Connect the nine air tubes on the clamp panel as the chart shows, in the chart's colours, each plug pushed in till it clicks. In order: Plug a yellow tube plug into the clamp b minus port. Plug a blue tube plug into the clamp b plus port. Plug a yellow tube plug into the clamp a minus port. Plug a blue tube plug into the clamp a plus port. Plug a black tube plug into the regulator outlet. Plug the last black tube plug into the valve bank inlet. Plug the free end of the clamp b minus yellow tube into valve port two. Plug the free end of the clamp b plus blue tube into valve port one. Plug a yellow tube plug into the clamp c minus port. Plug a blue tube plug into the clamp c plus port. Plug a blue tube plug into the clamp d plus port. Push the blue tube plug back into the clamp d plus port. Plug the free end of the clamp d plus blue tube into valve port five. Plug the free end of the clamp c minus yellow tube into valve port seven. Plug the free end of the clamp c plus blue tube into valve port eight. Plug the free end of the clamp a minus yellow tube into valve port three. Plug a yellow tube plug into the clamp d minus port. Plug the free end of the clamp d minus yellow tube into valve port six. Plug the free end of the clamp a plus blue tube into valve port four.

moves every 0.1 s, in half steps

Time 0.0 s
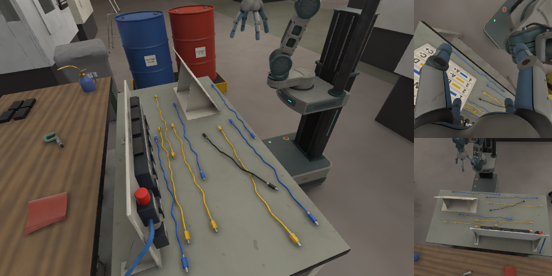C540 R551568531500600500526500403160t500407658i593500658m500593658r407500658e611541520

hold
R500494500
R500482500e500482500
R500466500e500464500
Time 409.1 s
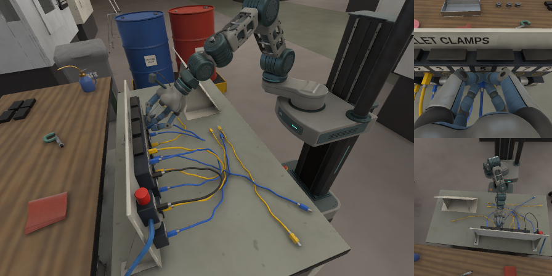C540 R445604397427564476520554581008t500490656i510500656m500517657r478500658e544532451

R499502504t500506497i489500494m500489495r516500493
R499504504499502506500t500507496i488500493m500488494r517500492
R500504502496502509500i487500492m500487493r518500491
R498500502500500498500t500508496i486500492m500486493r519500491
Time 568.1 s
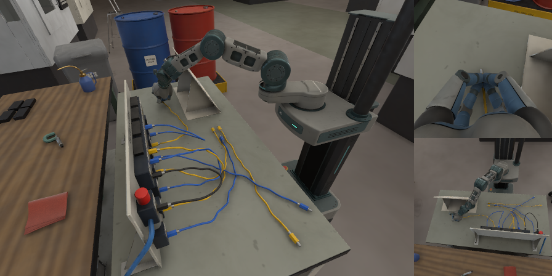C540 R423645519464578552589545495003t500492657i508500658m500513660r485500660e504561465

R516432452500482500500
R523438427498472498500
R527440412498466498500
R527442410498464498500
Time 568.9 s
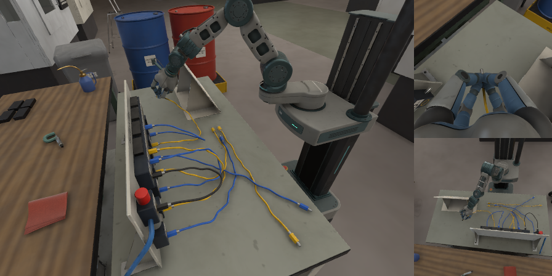C540 R433620483445578529582544536003t500492657i508500658m500513660r485500660e526531455

R521452400498462498500
R519454400498462498500
R519458400499460496500
R519462398499460496500
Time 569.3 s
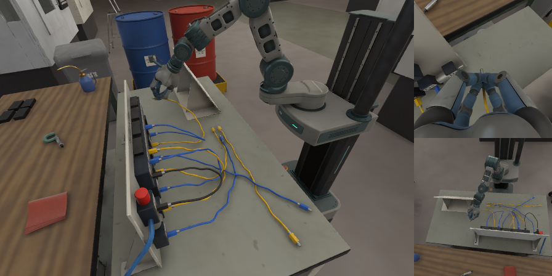C540 R438611462441579513570543557003t500492657i508500658m500513660r485500660e538524451

R517464397498460498500
R516466395498460498500
R516470397498460498500
R513472399500462498500
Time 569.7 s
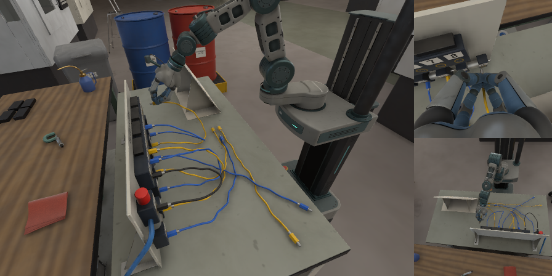C540 R441605440440580496552542575003t500492657i508500658m500513660r485500660e545521448

R511474400500462498500
R510478404498464498500
R508494432498474498500
R504508462500486500500
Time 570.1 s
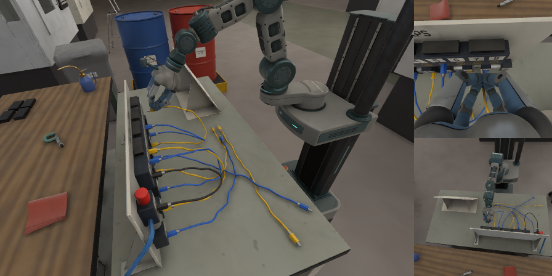C540 R443602423444581484535541584003t500492657i508500658m500513660r485500660e546521445

R502512482500492500500
R500508490
R501504496
hold
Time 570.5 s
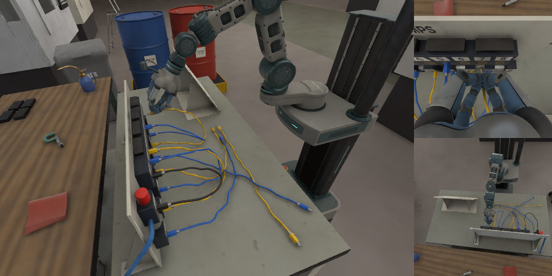C540 R443603421444581482533541585003t500492657i508500658m500513660r485500660e545521445

hold
R500500500
hold
hold
hold
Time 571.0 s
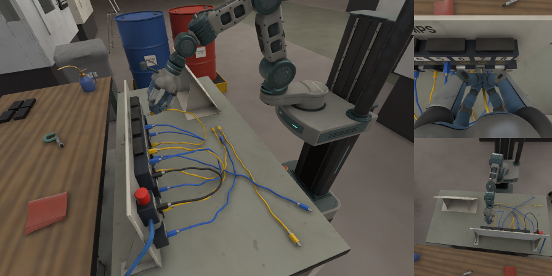C540 R443603421444581482533541585003t500492657i508500658m500513660r485500660e545521445

hold
hold
R495498497500502500500
R491498496500508500500
R487498495500510500500
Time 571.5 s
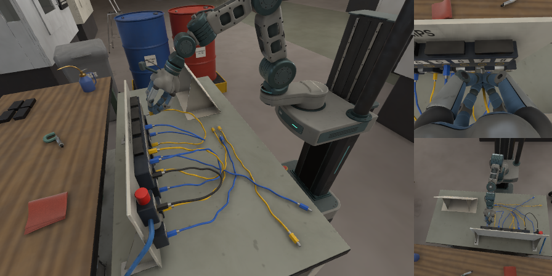C540 R442603420443581484535541584003t500492657i508500658m500513660r485500660e544522444

R487498495500510502500
R486498497
R485498495500504500500
R483498494
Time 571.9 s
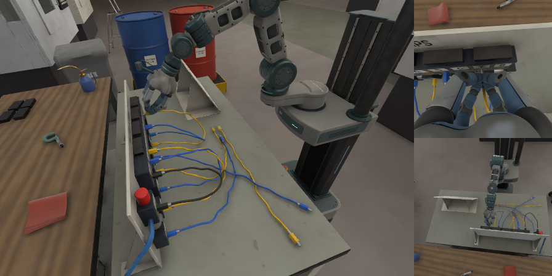C540 R439603419442581486538542582003t500492657i508500658m500513660r485500660e542522442

R483500494
hold
R493500496
hold
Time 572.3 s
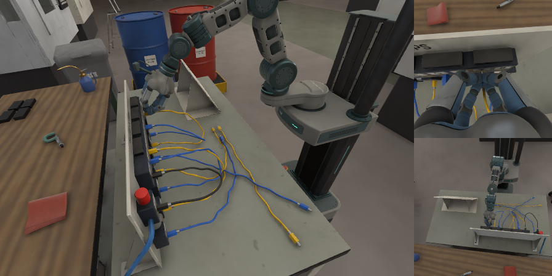C540 R438603419443581487539541582003t500492657i508500658m500513660r485500660e540523441

hold
R489500496
R481500494
R477498491500500500500
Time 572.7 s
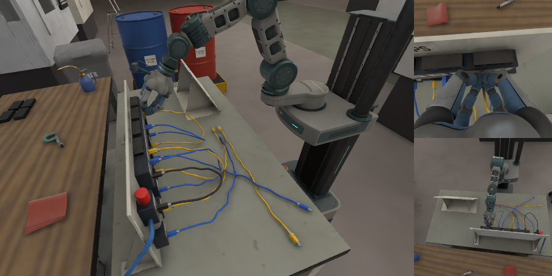C540 R437603419443581487540541582003t500492657i508500658m500513660r485500660e539524441

R477498491
R481496494497500505500
R483496494496498511500
R485498495496498520500
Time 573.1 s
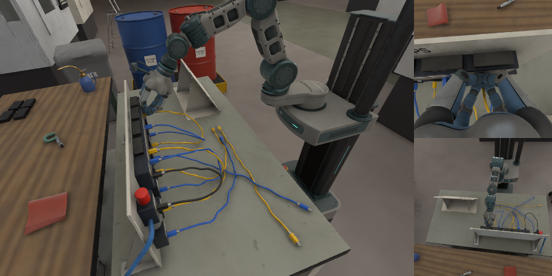C540 R436603418442581486539542582003t500492657i508500658m500513660r485500660e539524441

R487498495495500525500
R489500496492500529500
R491500496492500527500
R493498496496500520500
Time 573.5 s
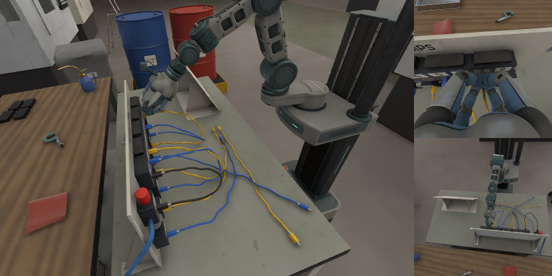C540 R437603419431570483532551580003t500492657i508500658m500513660r485500660e543522442

R495498497
R495498497
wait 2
R494498499t500522485i465500472m500459469r540500470
R496498499t500507493i485500487m500479484r522500484
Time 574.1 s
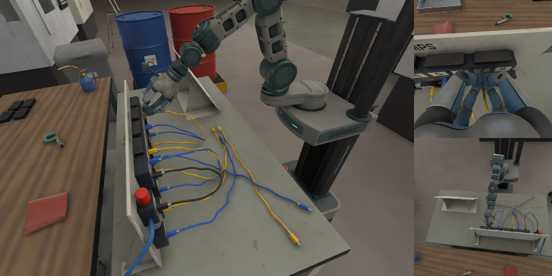C540 R437603419429569483531551580003t500492657i508500658m500513660r485500660e544522442

Rt500489499i509500497m500503495r498500495
R500498500t500485501i518500500m500513498r489500498
Rt500485502m500514498r488500498
R506498501t500488503m500513500r488500500
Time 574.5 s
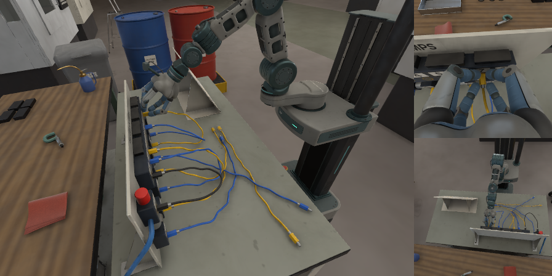C540 R438603419429568483530552580027t500479656i523500657m500525657r475500657e545521442

R504494501t500491502m500504500r496500500
R504490501t500492502i504500500
R510482502t500492502i502500500m500498500r502500500
R515476505
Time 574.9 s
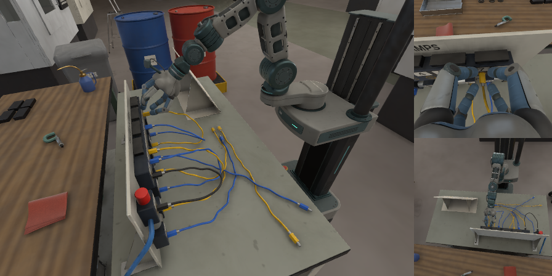C540 R439600419428568483530552580037t500471658i527500657m500527657r473500657e547521443

R523468507
R533464509500498500500t500502500i499500500
R551478502500488498500t500504499
R567498494500476498500e548492535
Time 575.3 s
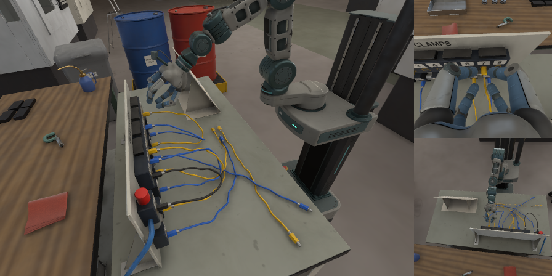C540 R448595420430568479526552582035t500472658i526500657m500527657r474500657e556519445

R583512487500468498500e551494541
R593516485500462498500t500501500
R598518480501460496500
R597518477501460496500
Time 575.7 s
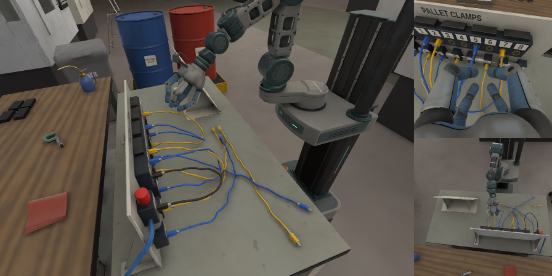C540 R467598416438569462504551586034t500473657i526500657m500527657r474500657e567518453

R594520473501460496500
R592520472501460496500
R588522471501460496500
R584522471500460498500e511502545
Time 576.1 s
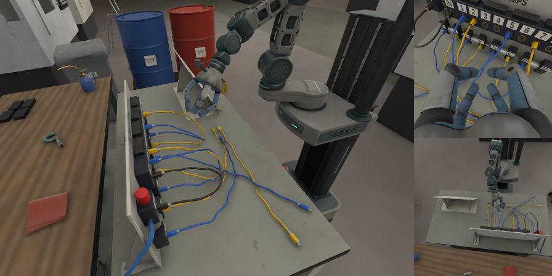C540 R484601411450570449484550585034t500474657i526500657m500527657r474500657e575518459

R583522466500462498500e497498565
R585524467501460496500e489496563
R585526463501460496500e481496543
R584528458500460498500e476498528
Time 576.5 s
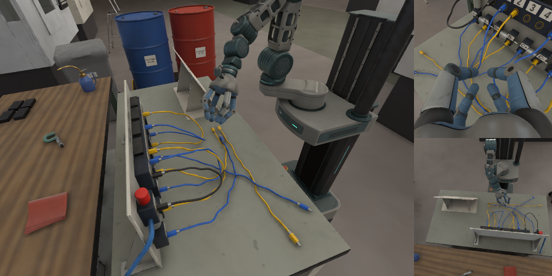C540 R505607402469571437459549576034t500474657i526500657m500527657r474500657e574518470

R581528456500460498500e470498516
R578530457500458498500e464502507
R575532452502458498500e460504496
R574534450502460498500e459506483
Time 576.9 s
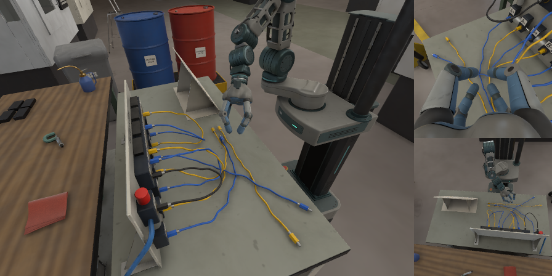C540 R522614392488572432438549562034t500474657i526500657m500527657r474500657e567518472

R574536448502460498500e459512473
R572538448500460498500e460516465
R571538445500462500500
R567538443500462500500
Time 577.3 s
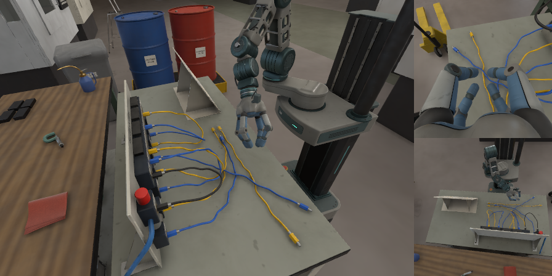C540 R537622381508573432423548543034t500474657i526500657m500527657r474500657e559521464

R566540440502460500500
R562542439502460500500
R563542436502460500500
R561542435502462500500
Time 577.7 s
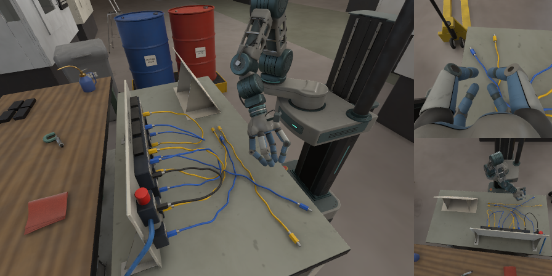C540 R551631368527574438414547520034t500474657i526500657m500527657r474500657e551526448

R548534445502468500500
R535524458500478500500
R519514475500486500500
R511508488
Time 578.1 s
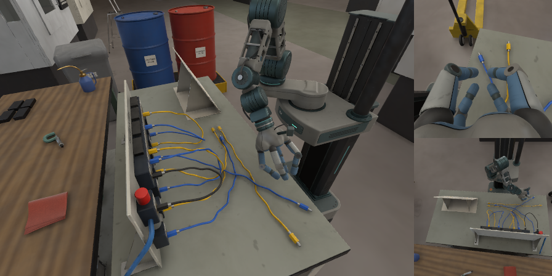C540 R558636360536575444412547507034t500474657i526500657m500527657r474500657e547530435

R503504496500498500500
R502500498
hold
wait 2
R512508480500488500500
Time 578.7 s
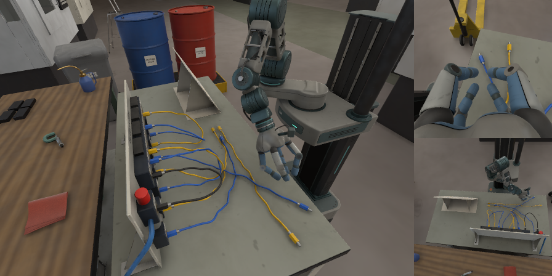C540 R559636360536575444412547506034t500474657i526500657m500527657r474500657e547531434

R525516460502476500500
R532522443504470503500
R537524440504468503500
R539526441503468505500e499540428
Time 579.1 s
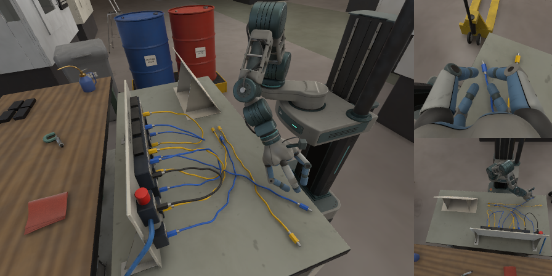C540 R565640350545576454412546489034t500474657i526500657m500527657r474500657e545536421

R534528446503470505500
R526534463502480502500
R517542477500490500500
R508538489
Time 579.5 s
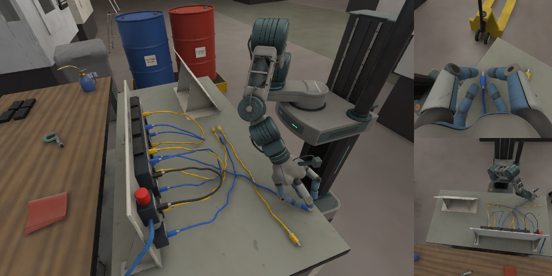C540 R571647341551578463414545476034t500474657i526500657m500527657r474500657e544544409

R505528497
R500514500
hold
hold
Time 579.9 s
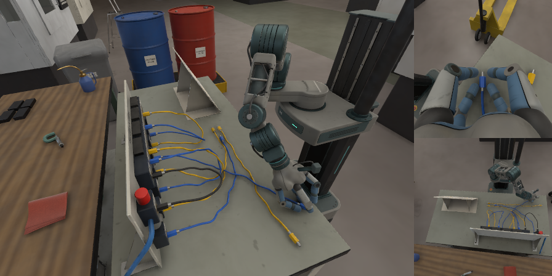C540 R571651341551577462414545476034t500474657i526500657m500527657r474500657e544546407

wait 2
Rt500505500i495500500m500496500r504500500
hold
R500502500t500505500i495500500m500496500r504500500
Rt500505500i495500500m500496500r504500500
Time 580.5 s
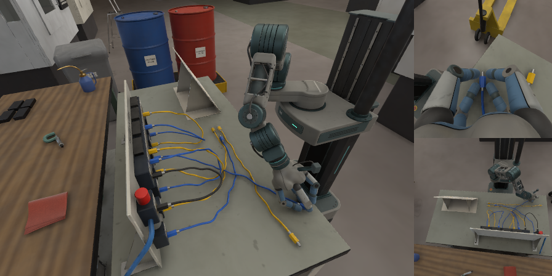C540 R571651341551577462414545476026t500478657i521500657m500523657r477500657e544546407

Rt500505500i495500500m500496500r504500500
Rt500505500i495500500m500496500r504500500
Rt500505500i495500500m500496500r504500500
Rt500505500i495500500m500496500r504500500
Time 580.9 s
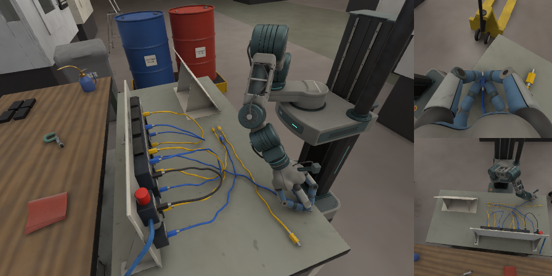C540 R571651341551577462414545476015t500485658i516500658m500519657r481500657e544546407

Rt500505500i495500500m500495500r505500500
Rt500505500i495500500m500494500r505500500
Rt500506500i495500500m500494500r506500500
Rt500506500i494500500m500492499r507500499
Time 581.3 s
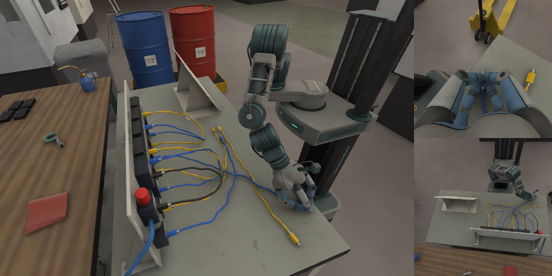C540 R571651341551577462414545476008t500490659i512500659m500517659r483500659e544546407

Rt500505499i494500499m500491498r509500498
Rm500490498r510500498
R502502500m500489498r510500498
R502504500t500506497i491500496m500490495r509500495
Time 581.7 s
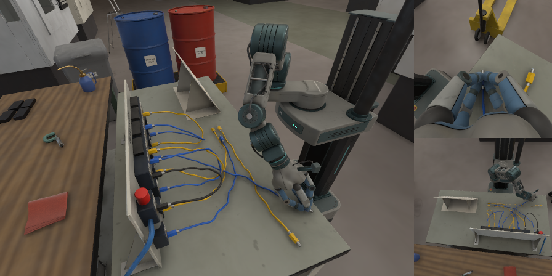C540 R571651341551577462414545476006t500491660i511500660m500516661r484500661e544546407

R502506500t500508496i488500494m500487493r512500493
Rt500510495i485500493m500484491r516500492
R502506500t500512493i482500490m500480489r519500490
Rr519500490
Rm500481490
hold
R502506500
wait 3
R502504500
hold
R502502500
R502500500
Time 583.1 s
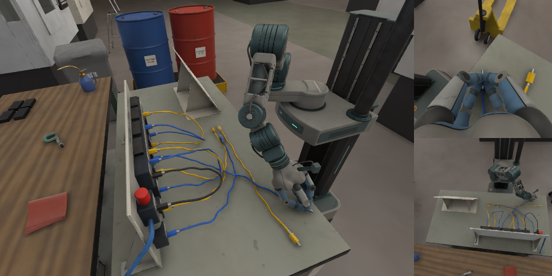C540 R571651341551577462414545476004t500492659i510500659m500515660r485500660e544546407

R502496500
R502494500
R500494500
hold
